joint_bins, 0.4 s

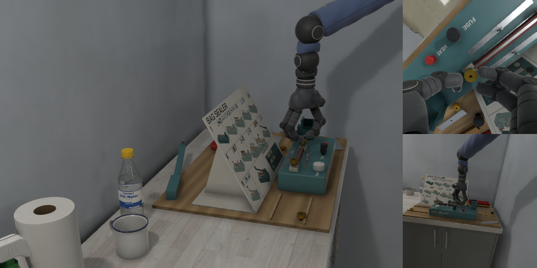R joints 110 49 -127 110 -65 5 87, 712 -345 112, 0 1 -100, 49 87 1, 22, tips 0 -23 159, 15 22 160, -15 22 160. Torso joints 829. Base. Camera 119 1112 657, 54 -78 -32, -83 -56 -3

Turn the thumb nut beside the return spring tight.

115 130 141 126 121 120 119 38 128 128 128 128 128 128 128 128 128 128 128 128 128
